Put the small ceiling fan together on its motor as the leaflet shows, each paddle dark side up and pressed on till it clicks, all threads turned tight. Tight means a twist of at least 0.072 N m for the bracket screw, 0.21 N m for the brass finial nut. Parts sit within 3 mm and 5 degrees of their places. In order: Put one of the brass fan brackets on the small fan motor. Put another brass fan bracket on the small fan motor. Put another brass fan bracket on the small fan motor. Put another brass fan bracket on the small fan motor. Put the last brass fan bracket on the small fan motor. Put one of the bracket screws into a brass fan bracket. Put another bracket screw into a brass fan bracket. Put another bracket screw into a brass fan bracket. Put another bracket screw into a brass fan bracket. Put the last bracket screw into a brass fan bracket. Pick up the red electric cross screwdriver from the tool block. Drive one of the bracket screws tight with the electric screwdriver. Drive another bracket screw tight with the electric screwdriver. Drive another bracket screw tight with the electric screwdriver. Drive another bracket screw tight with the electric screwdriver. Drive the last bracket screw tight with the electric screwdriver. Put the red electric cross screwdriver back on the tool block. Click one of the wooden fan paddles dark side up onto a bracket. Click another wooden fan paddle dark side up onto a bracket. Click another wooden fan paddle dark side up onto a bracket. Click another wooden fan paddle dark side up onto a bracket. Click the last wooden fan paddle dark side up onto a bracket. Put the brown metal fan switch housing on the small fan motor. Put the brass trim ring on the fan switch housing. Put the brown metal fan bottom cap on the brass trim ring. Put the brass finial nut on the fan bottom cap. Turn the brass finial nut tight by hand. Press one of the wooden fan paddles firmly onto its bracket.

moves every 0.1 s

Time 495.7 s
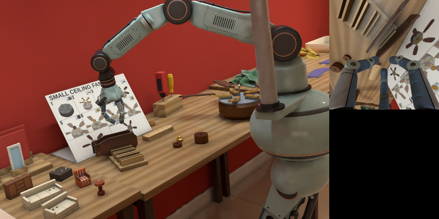C516 R437615628508599511445495583028t500477647i519511647m481511647e510514610

R470503462490514509500
R478503470492510507500
R484502479494507505500
R492501490
R498501497499501501500
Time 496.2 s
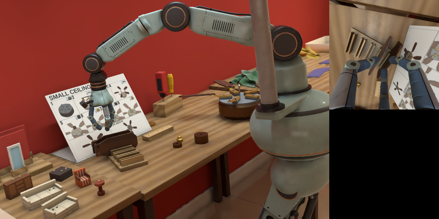C516 R427616616500600500457500590028t500477647i519511647m481511647e507519607

hold
hold
hold
hold
R500504501
R500509501
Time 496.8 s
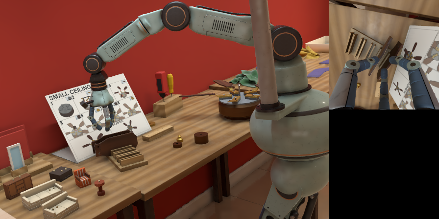C516 R428616616500600500458500591028t500477647i519511647m481511647e507519607

R500514500500499500500
R501517500
R501519500
R500519500
R500518500
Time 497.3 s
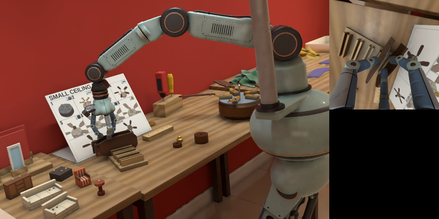C516 R428626616500600500457500590028t500477647i519511647m481511647e506524607

R501516499
R501511499
R500508499
R500504499
hold
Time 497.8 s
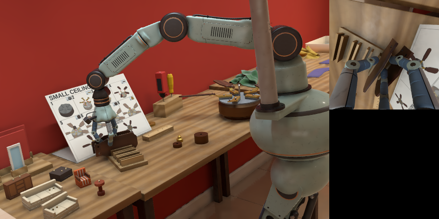C516 R428631615500600500457500590028t500477647i519511647m481511647e505528607

hold
hold
Rt500505500i495497500m504497500
hold
Rt500505500i495497500m504497500
Rt500505500i495497500m505498500
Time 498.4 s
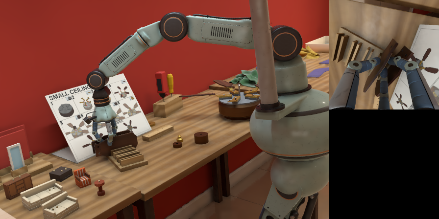C516 R428631615500600500457500590019t500482647i515509647m485508647e505528607

Rt500505500i495497500m505498500
Rt500505500i495497500m505498500
Rt500505500i495497500m505497500
Rt500500499i494496499m505497500
Rt500499499i494496499m500499499
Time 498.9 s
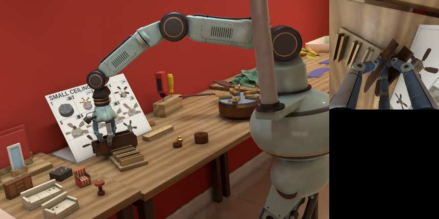C516 R428631615500600500457500590007t500487647i509506648m491506647e505528607

Rt500509496i490493494m509494494
Rt500525487i474484478m526484479
Rt500536475i463478458m538478461
Rt500538470i462476452m539477454
Rm538477455
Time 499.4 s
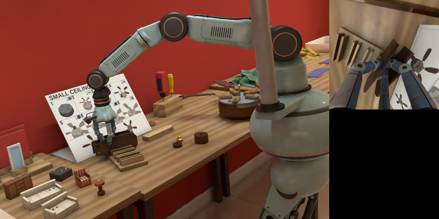C516 R428631615500600500457500590000t500489646i504505646m495505645e505528607

hold
Rt500536471
hold
R500499500
R500493500
R500487500
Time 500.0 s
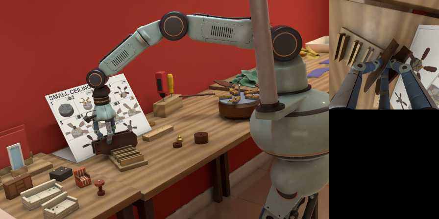C516 R428629615500600500457500590000t500490646i504505646m495505645e505527607

R500479500
R501472501
R504467503499501499500
R510467506498502498500
R521470512495504496500
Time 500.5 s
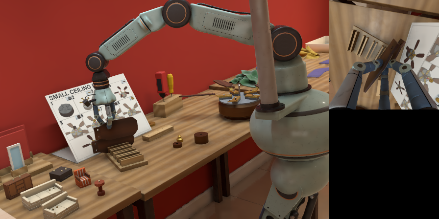C516 R431614617501600498459503591000t500490646i504505646m495505645e509516608

R532474518491507494500
R543479525487511493500
R550485529484513492500
R554492530481516493500
R555498531478519494500
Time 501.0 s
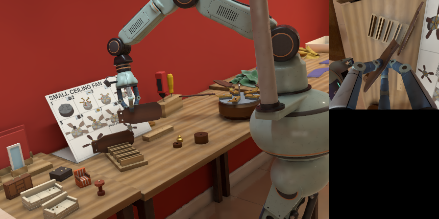C516 R457605631508595468483533593000t500490646i504505646m495505645e520501622

R554506533476521495500
R551514534475524498500
R545523535475526501500
R538531537476527503500
R528536536480526504500
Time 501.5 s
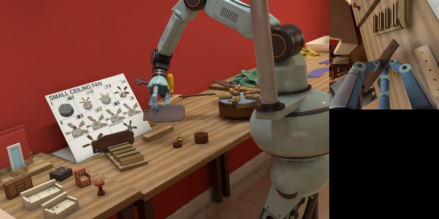C516 R480616649483570431521571567000t500490646i504505646m495505645e532506649

R520537533484523504500
R512531524489517504500
R506523516494511503500
R502513509498506501500
hold
